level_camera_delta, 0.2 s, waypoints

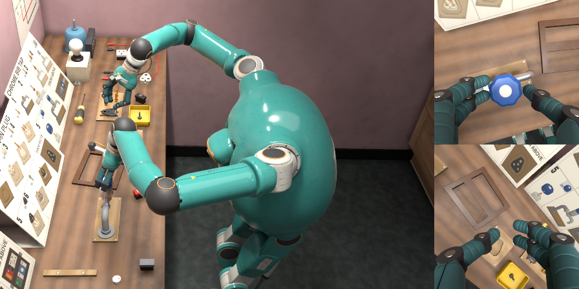R -268 1141 1488, -42 90 -8, -75 -30 59, 17, tips 0 -17 145, 12 17 147, -12 16 146. L -247 1210 1182, -27 96 7, 25 0 97, 43, tips 0 30 144, 12 -30 146, -12 -30 146. Base. Camera 1381, 6 66 75, 100 -8 0

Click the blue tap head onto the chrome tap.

R500500501500500500501t500500500i500500500m500500500 L502498500499500500512t500506501i500494500m500493500 B500501500
